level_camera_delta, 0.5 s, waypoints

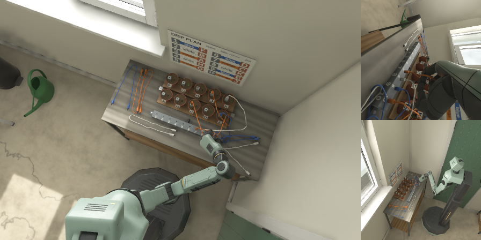R 170 1373 256, 36 72 60, -86 0 52, 0, tips 22 50 129, 30 61 130, 8 53 80, -13 49 72. Base. Camera 1519, 0 97 24, 100 0 0

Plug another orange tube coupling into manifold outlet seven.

R535515486503501498500t502510494i497491494m500501496r500502496 B500500500
